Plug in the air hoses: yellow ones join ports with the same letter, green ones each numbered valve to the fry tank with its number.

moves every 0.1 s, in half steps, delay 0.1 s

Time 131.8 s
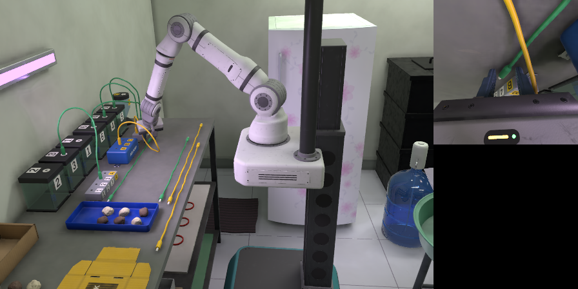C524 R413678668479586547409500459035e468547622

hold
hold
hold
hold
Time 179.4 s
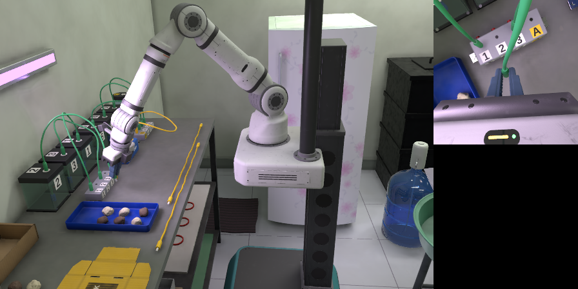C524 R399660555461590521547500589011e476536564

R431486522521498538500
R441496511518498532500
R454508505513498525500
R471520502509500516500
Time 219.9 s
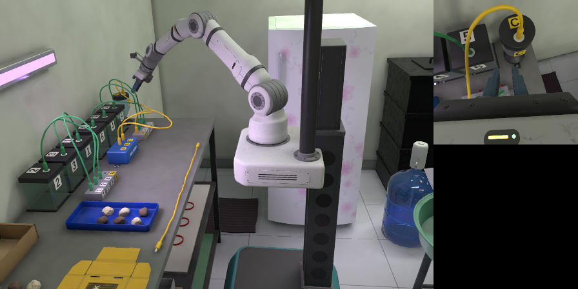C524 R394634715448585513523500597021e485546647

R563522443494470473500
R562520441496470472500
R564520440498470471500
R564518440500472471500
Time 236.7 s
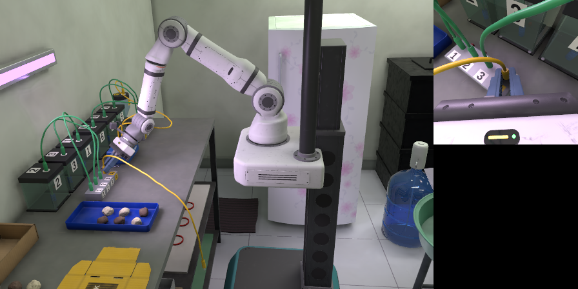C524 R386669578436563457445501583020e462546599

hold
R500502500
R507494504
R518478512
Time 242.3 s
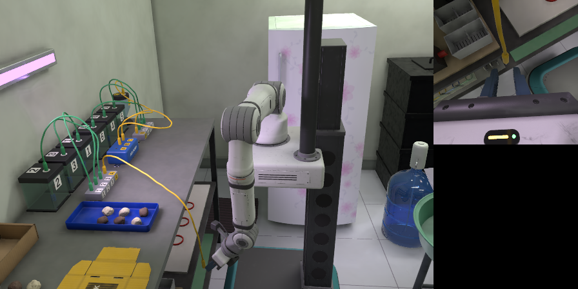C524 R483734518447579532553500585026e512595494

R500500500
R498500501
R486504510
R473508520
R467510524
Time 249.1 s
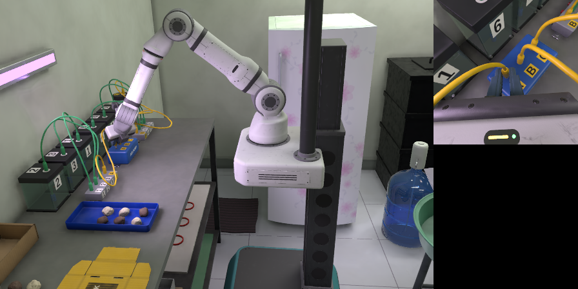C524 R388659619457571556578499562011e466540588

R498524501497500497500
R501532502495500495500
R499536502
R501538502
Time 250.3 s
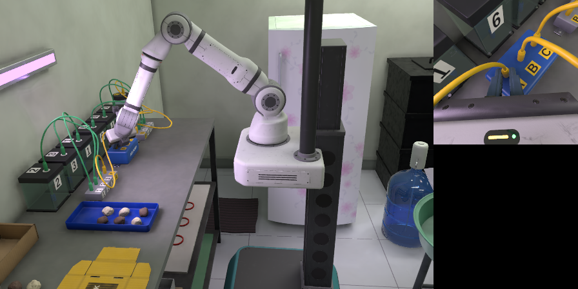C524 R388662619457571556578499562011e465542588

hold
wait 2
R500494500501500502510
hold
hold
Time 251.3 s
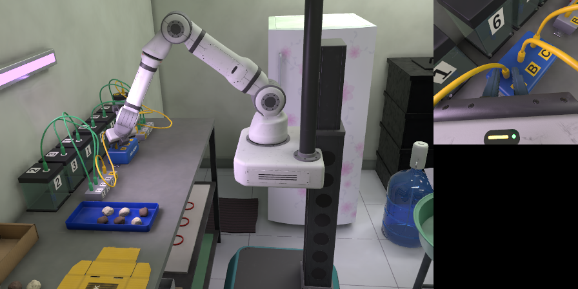C524 R388661619456570556578499562021e465542588

R512478484
R525460472499500502500
R541448461
R558440454
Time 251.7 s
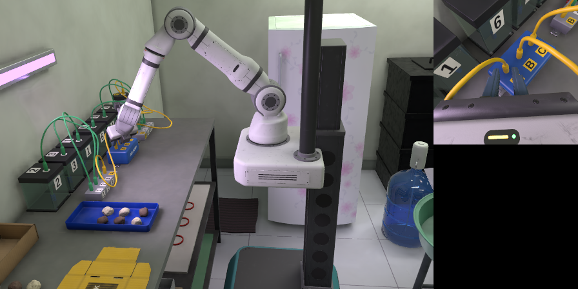C524 R393654614456570556578500562021e471535585

R570436447
R580436444
R584436445
R584436445499500498539
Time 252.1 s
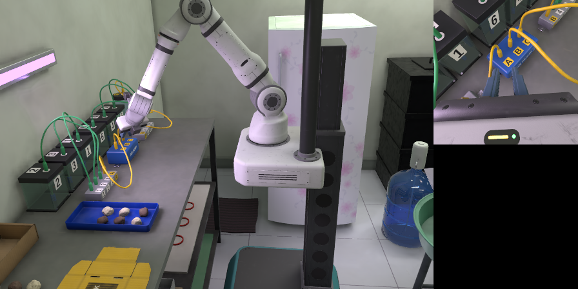C524 R408641603455570556578501562021e487523580

R584438445
R584440445
R581442448
R572448453
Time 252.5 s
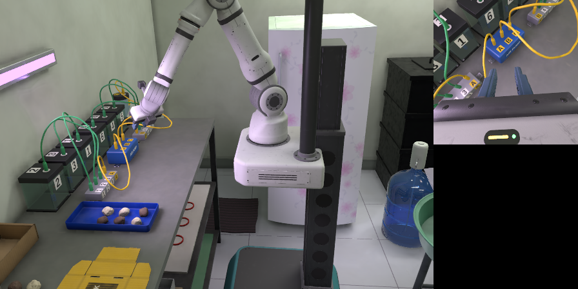C524 R425629593455570555578500562040e505514578

R560458462
R542472473
hold
hold
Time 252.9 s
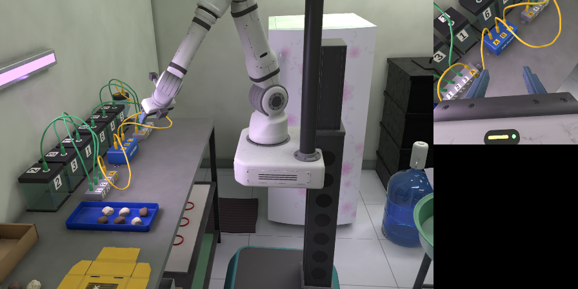C524 R434622587456570556578500562060e516510579

hold
R500500500
hold
hold
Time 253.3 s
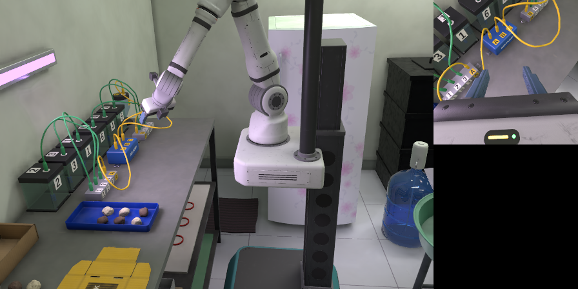C524 R434623587456570556578500562060e515511579

hold
hold
hold
hold
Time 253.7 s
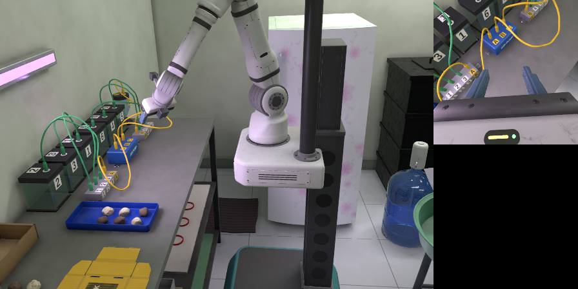C524 R434623587456570556578500562060e515511578

hold
hold
hold
hold
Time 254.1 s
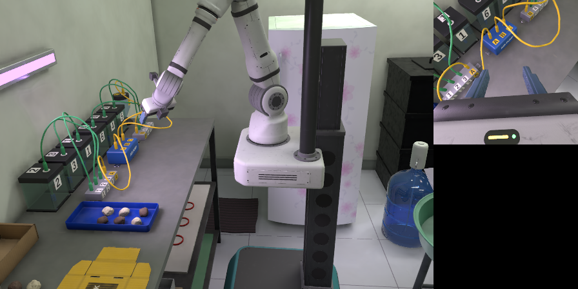C524 R434623587456570556578500562060e515511578

done
